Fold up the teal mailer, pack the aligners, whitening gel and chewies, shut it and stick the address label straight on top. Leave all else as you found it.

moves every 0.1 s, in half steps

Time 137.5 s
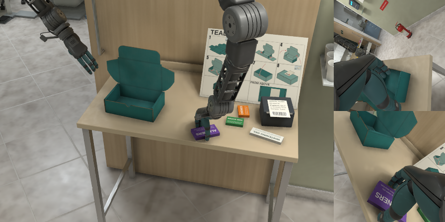C536 R531749554500600500471500596072t515504624i521592626m504591625r488592622e550616508 L413707612534591522446500584073t515497624i521409626m504410625r487408621e337588635

Rt500505500i500497500m500495500r500495500
Rt499505500i500497500m500495500r500495500
Rt499505500i500497500m500495500r500495500
Rt500505500i500497500m500495500r500495500
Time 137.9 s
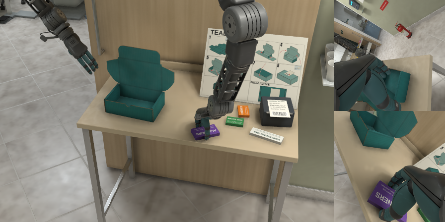C536 R531749555500600500471500596062t515510624i521589626m504585625r488586622e550616508 L413707612534591522446500584073t515497624i521409626m504410625r487408621e337588635

Rt500504500i500497500m500495500r500495500
Rt500499500i500497500m500499500r499495500
Ri500496500r499495500
Ri500496500m500501500r499500500
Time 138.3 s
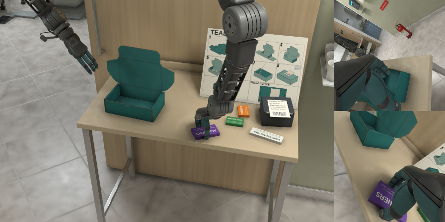C536 R531749555500600500471500596058t515510624i521585626m504582625r487580622e550616508 L413707612534591522446500584073t515497624i521409626m504410625r487408621e337588635

Ri500496500r500501500
Ri500496500
Ri500496500
Rt500503500i500500499m500499500r500499500
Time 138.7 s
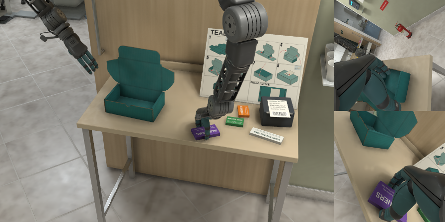C536 R531749555500600500471500596057t515510624i521581626m504583625r487581622e550616508 L413707612534591522446500584073t515497624i521409626m504410625r487408621e337588635

Rt500508500i500498500m500498500
Rt501513499i500496499m500497499r500498500
R500498500i500494499m500497499
R500494500t500512499i500492499m500496499r501497499
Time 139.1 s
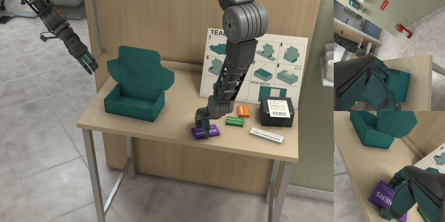C536 R531749555500600500471500596054t515513624i521582625m504582625r487581622e550616507 L413707612534591522446500584073t515497624i521409626m504410625r487408621e337588635

R498486501m500496500
R488476503500498500500i500492500
R475466507500494500500r500498500
R446460518500484500500
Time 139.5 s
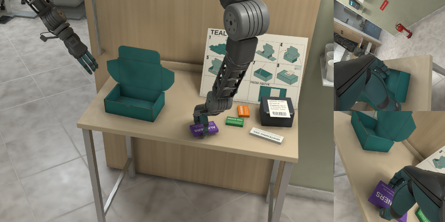C536 R528745555500600500469500595053t515513624i521581625m504581625r488580621e550612505 L413707612534591522446500584073t515497624i521409626m504410625r487408621e337588635

R420458527500476500500
R395458534500470500500
R383458537500468500500
R379458539500466500500
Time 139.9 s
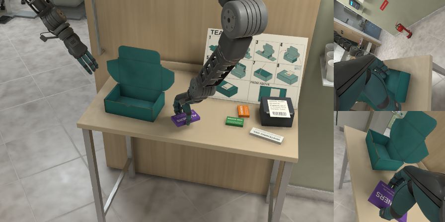C536 R508736562500600500451500587053t515513624i521581625m504581625r487580621e547611502 L413707612534591522446500584073t515497624i521409626m504410625r487408621e337588635

R382458540500466500500
R385462546501466502500
R387468551501466502500
R400482565500466500500e491558552
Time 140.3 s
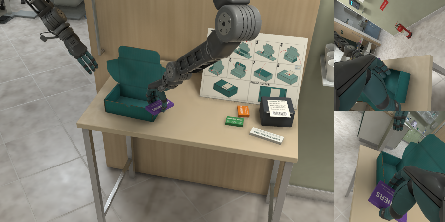C536 R483728571500600500431500572053t515513624i521581625m504581625r487580621e545617507 L413707612534592522446500584073t515497624i521409626m504410625r487408621e337588635

R411494580500466500500e492572574
R426508593499468503500e498578597
R438516596499470503500
R456516577500476500500
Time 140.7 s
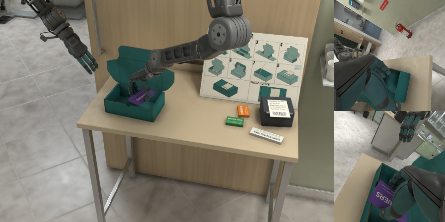C536 R467729589500600500416500554053t515513624i521581625m504581625r487580621e543632525 L413707612534591522446500584073t515497624i521409626m504410625r487408621e337588635

R470512551500484500500
R486506522
hold
hold
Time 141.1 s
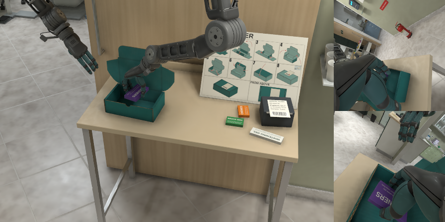C536 R463730596500600500412500547053t515513624i521581625m504581625r487580621e542636533 L413707612534591522446500584073t515497624i521409626m504410625r487408621e337588635

hold
R500510500
R500524500
R500542500
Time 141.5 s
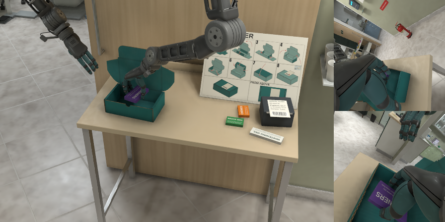C536 R463732596500600500412500548053t515513624i521581625m504581625r487580621e541637534 L413707612534591522446500584073t515497624i521409626m504410625r487408621e337588635

R502556499
R502558499
R500552500
R500538500
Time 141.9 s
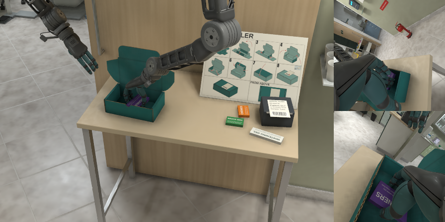C536 R463744596500600500412500548053t515513624i521581625m504581625r487580621e539639540 L413707612534591522446500584073t515497624i521409626m504410625r487408621e337588635

R500528500
R500518500
R500510500t500509499i500495499r500499500
Rt500503500i500498500m500499500
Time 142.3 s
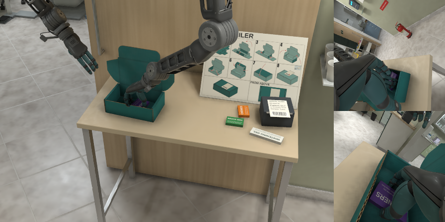C536 R463748596500600500412500548053t515512624i521581625m504581625r487580622e538641543 L413707612534591522446500584073t515497624i521409626m504410625r487408621e337588635

Rt500499500i500501500m500501500r500501500
R500500500t500497500i500503500m500503500r500503500
Rt500495500i500505500m500505500r500506500
Rt500491500i500509500m500508500r500509500
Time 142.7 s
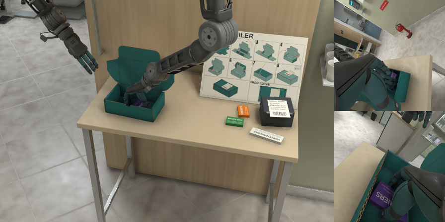C536 R463748596500600500412500548060t515509624i521584625m504584625r487583622e537641543 L413707612534591522446500584073t515497624i521409626m504410625r487408621e337588635

Rt500494500i500506500
Rt500497500
R500498500
R500488500
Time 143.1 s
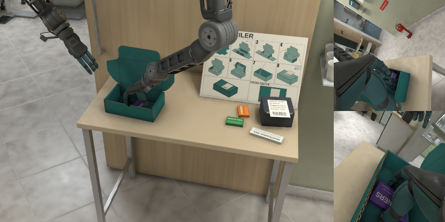C536 R463748596500600500412500548072t515503624i521590625m504590625r487590622e538640543 L413707612534591522446500584073t515497624i521409626m504410625r487408621e337588635

R500474500
R500454500
R501438497t500499500i500501500m500502500r500502500
R510434484500506500500
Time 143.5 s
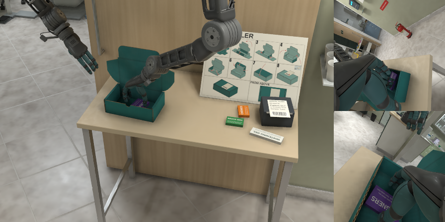C536 R463739596500600500412500548072t515503624i521590625m504590625r487590622e540638538 L413707612534591522446500584073t515497624i521409626m504410625r487408621e337588635

R520438467499512503500t500498500i500503500m500502500r500503500
R536450438499522503500i500502500
R553464417499530503500t500498500i500503500m500502500r500502500
R568478403499534503500m500502500
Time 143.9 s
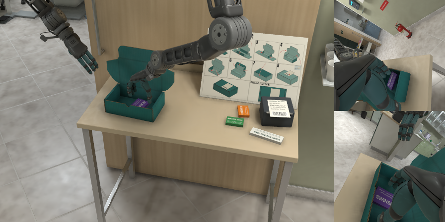C536 R470728584498600499420499560077t515501624i521593625m504592625r487593622e544628520 L413707612534592522446500584073t515497624i521409626m504410625r487408621e337588635

R582486408500536504500t500498500i500502500m500503500r500503500
R594494422500538504500t500498500r500502500
R607502436500540504500t500497500i500503500m500503500r500503500
R617510449499538503500i500502500
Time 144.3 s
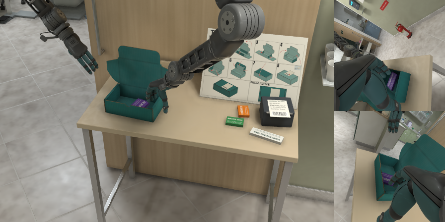C536 R489727567494600500440497580083t515498624i521595625m504595625r487596622e547612504 L413707612534592522446500584073t515497624i521409626m504410625r487408621e337588635

R622512454499538503500t500498500i500503500m500503500r500503500
R623512456499538503500
R622514454498538505500t500498500i500502500m500502500r500502500
R622514454498538505500
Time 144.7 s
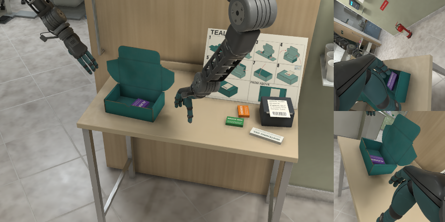C536 R515729558491600501464496593088t515496624i521599625m504598625r487599622e554604500 L413707612534591522446500584073t515497624i521409626m504410625r487408621e337588635

R623512456499540503500t500497500i500502500m500502500r500502500
R620512455499540503500m500502500
R620512455499538503500t500498500i500502500m500503500r500503500
R623512456497538503500e532492512
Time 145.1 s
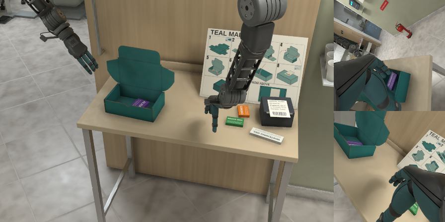C536 R541732548488599503492496600094t515492624i521601625m504601625r487601622e559599500 L413707612534591522446500584073t515497624i521409626m504410625r487408621e337588635

R623514456497538503500t500498500i500502500m500503500r500503500
R623514456499538503500
R620512455499538503500t501498499i500502499m500503500r500503500
R622512454497538503500
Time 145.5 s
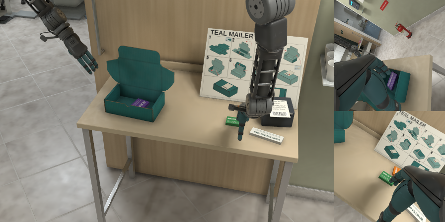C536 R566735539487599505520497598096t515490624i521603625m504604625r487604622e565600503 L413707612534591522446500584073t515497624i521409626m504410625r487408621e337588635

R621512456498538505500t500499500i500502499
R615512459499536503500t500499500
R603510460499532503500
R575508471499524503500
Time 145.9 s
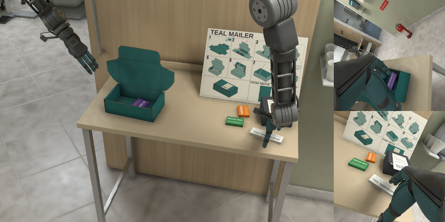C536 R590737530485598508545499590096t515489623i521600626m504605625r487606622e568604509 L413707612534591522446500584073t515497624i521409626m504410625r487408621e337588635

R549506482498516501500
R521504493
R505502498
hold
hold
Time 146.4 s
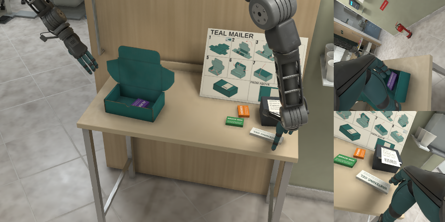C536 R597738528485598509551500586096t515489623i521601626m504605625r487606622e569606511 L413707612534591522446500584073t515497624i521409626m504410625r487408621e337588635

R502506505500502500500
R507512515
R509522529
R508530536
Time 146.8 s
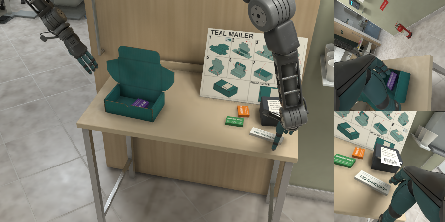C536 R598740531485598509551500586096t515489623i521600626m504605625r487606622e568609513 L413707612534591522446500584073t515497624i521409626m504410625r487408621e337588635

R499532538
R487530534
R476526530
R468522527
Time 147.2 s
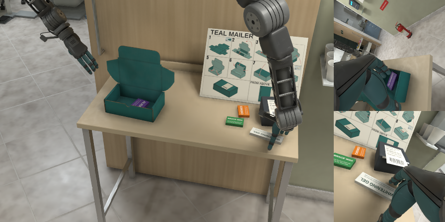C536 R596746538485598509552500586096t515489623i521600626m504605625r487606622e566615517 L413707612534591522446500584073t515497624i521409626m504410625r487408621e337588635

R474516520
R482510513t500509501i500499500m500495500r500495500
R493504508
Ri500500499m500495500r500496500
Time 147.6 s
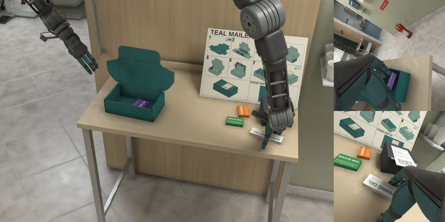C536 R592749542485598509551500586088t515496624i521597627m504601625r487602622e564617517 L413707612534591522446500584073t515497624i521409626m504410625r487408621e337588635

Rt500505500m500495500r500495500
Rt500505500i500504498m500495500
Rt500505500i500504498m500495500r500495500
Rt500506500i500509498m500495500r500495500
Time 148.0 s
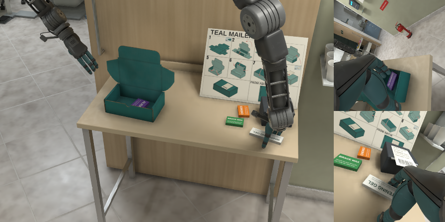C536 R592749542485598509552500586079t515502624i521595627m504595625r487597622e564617517 L413707612534591522446500584073t515497624i521409626m504410625r487408621e337588635

Rt500506500m500495500r500495500
Rt500505500m500495500r500495500
Rt500505500m500495500r500495500
Rt500504500m500495500r500495500
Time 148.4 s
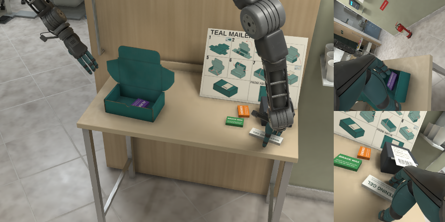C536 R592749542485598509552500586073t515508624i521602625m504589625r487590622e564617517 L413707612534591522446500584073t515497624i521409626m504410625r487408621e337588635

Rt500504500m500495500r500495500
Rt500504500m500495500r500495500
Rt500504500m500495500r500495500
Rm500495500r500495500
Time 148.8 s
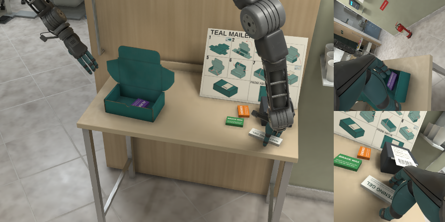C536 R592749542485598509552500586065t515513624i521602625m504583625r487584622e564617517 L413707612534591522446500584073t515497624i521409626m504410625r487408621e337588635

Rt500503500m500495500r500495500
Rt500503500m500495500r500495500
Rm500495500r500495500
Rt500497500m500495500r500495500
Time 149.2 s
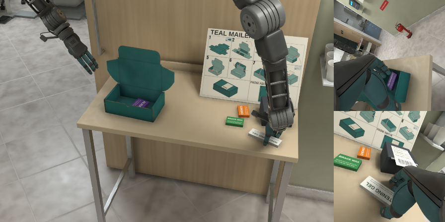C536 R592749542485598509552500586059t515516624i521602625m504577625r487577622e564617517 L413707612534591522446500584073t515497624i521409626m504410625r487408621e337588635

Rm500495500r500495500
Rm500495500r500495500
Rm500495500r500495500
Rm500494500r500495500
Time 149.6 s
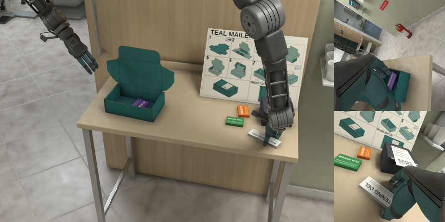C536 R592749542485598509552500586059t515513624i521602625m504571626r487571622e564617517 L413707612534591522446500584073t515497624i521409626m504410625r487408621e337588635

Rm500494500r500495500
Rm500494500r500495500
Rm500494500r500495500
Rm500494500r500495500
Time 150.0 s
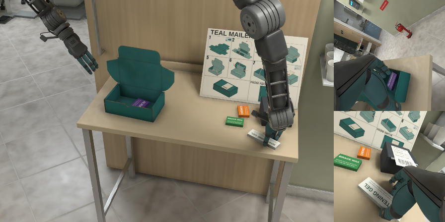C536 R592749542485598509552500586056t515512624i521602625m504564626r487565622e564617517 L413707612534591522446500584073t515497624i521409626m504410625r487408621e337588635

Rm500494499r500494500
Rt500504500i500500501m500499499r500514500
Rt500510500i500497501m500500499r500516500
Rt500514499i500495502m500499499
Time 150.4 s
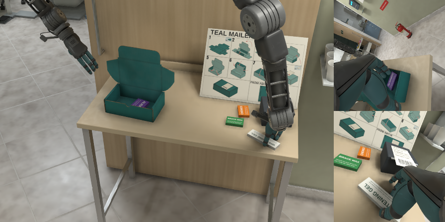C536 R592749542485598509552500586054t515513625i521601626m504562626r487573622e564617517 L413707612534591522446500584073t515497624i521409626m504410625r487408621e337588635

Rm500496498
Rt500510498i500495501m500491497r500499500
R502494499t499509499m500490497
R500488500
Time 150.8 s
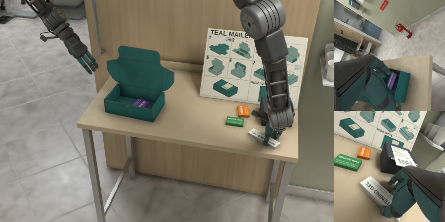C536 R592748542485598509552500586047t516517624i521595627m503564626r487576622e565616517 L413707612534591522446500584073t515497624i521409626m504410625r487408621e337588635

R491478500i500499500m501490497
R476472504500496500500
R445470514500492500500
R417472524500488500500
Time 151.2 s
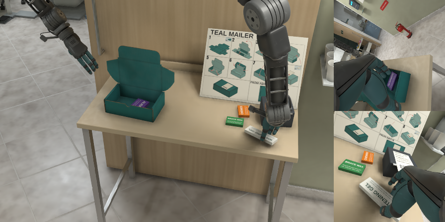C536 R587743543485599508549500587047t516517625i521594627m504563627r487575622e565609511 L413707612534591522446500584073t515497624i521409626m504410625r487408621e337588635

R389476530500486500500
R377478534500484500500
R371478534503484501500
R371478536503484501500
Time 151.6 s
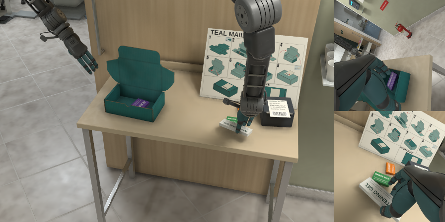C536 R562738549484599507539500592047t516517625i521594627m504563627r487575622e555605501 L413707612534592522446500584073t515497624i521409626m504410625r487408621e337588635

R371480536500484500500
R371480536500482500500
R371478536501482502500t498509498
R371478536501484502500
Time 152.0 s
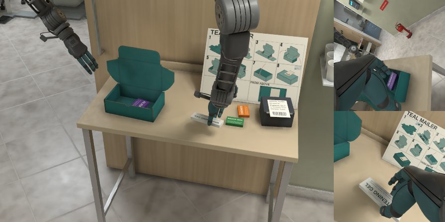C536 R535734557483599504528500596047t516517624i521594627m504563627r487575622e540604496 L413707612534592522446500584073t515497624i521409626m504410625r487408621e337588635

R371478534500484500500
R371478534500482500500
R373478535501482502500
R374480537501484502500
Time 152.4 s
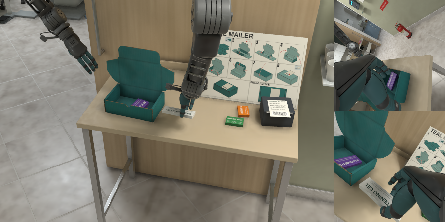C536 R508729564483599502515500599047t515517624i521594627m504563627r487575622e523604494 L413707612534591522446500584073t515497624i521409626m504410625r487408621e337588635

R375480539500484500500
R378484546500484500500
R392494562501484502500
R406504580501484502500
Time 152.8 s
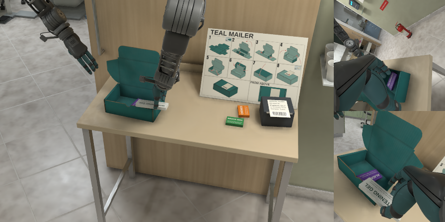C536 R483726574483598500504500600047t515517624i521594627m504563627r487575622e505606498 L413707612534592522446500584073t515497624i521409626m504409625r487408621e337588635

R424512594500484500500
R435518593500484500500
R453516576500488500500
R470510551500492500500
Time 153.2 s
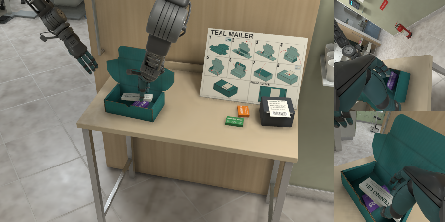C536 R469729592483599499493500600047t515517624i521594627m504563627r487575622e495615510 L413707612534591522446500584073t515497624i521409626m504410625r487408621e337588635

R486504522
hold
R499500498
R500500500t498509499m501490495
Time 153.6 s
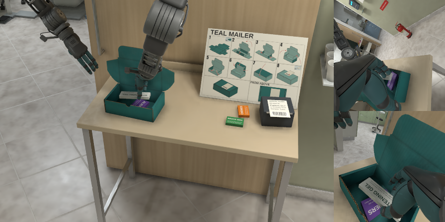C536 R467730595483599498491500600047t515517624i521594627m504563627r487575622e494617512 L413707612534591522446500584073t515497624i521409626m504410625r487408621e337588635

R500502500
R502508499
R502516499
R501530502e517522512
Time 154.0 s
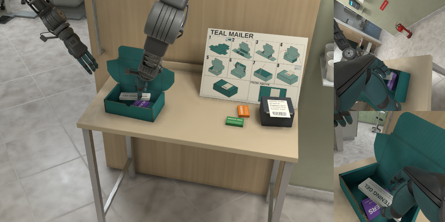C536 R467731595483599498491500600048t515516624i521594627m504563626r487575622e495618513 L413707612534591522446500584073t515497624i521409626m504410625r487408621e337588635

R500540500
R500542500
R500538500
R500532500
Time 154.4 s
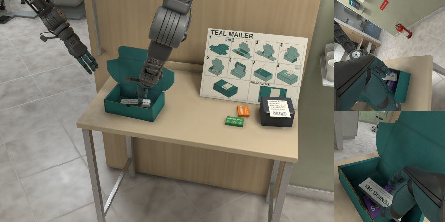C536 R467740595483599499491500600048t515516624i521594627m504563626r487575622e498623517 L413707612534591522446500584073t515497624i521409626m504410625r487408621e337588635

R500524500
R499516498
R500510500t499508499m500493497
Rt500503500m500498499
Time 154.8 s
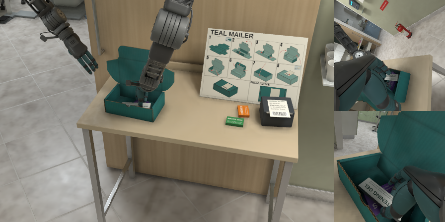C536 R467744595483599499491500600048t515516624i521594627m504563626r487575622e498626520 L413707612534591522446500584073t515497624i521409626m504410625r487408621e337588635

R500502500t500499500i500501500m500501500r500501500
Rt500497500i500503500m500503500r500504500
Rt500497500i500501500
Ri500497500m500502500
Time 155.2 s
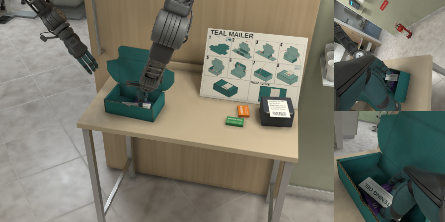C536 R467744595483599499491500600053t515513624i521597627m504566626r487578622e498626520 L413707612534591522446500584073t515497624i521409626m504410625r487408621e337588635

Rt500497500i500497500m500507500r500506500
Ri500498499m500518499
R500498500i500496498m500515499
R500492500i500494498m500510499
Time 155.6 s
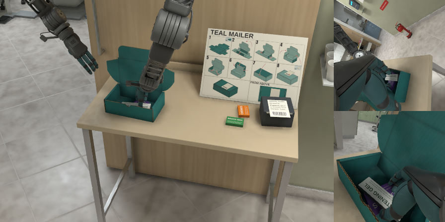C536 R467744595483599499491500600061t515511624i521591626m504581625r487584622e498626520 L413707612534591522446500584073t515497624i521409626m504410625r487408621e337588635

R500482500i500493499
R500466500i500494500e505484476
R501452497e506476469
R507448486502496499500e517472459
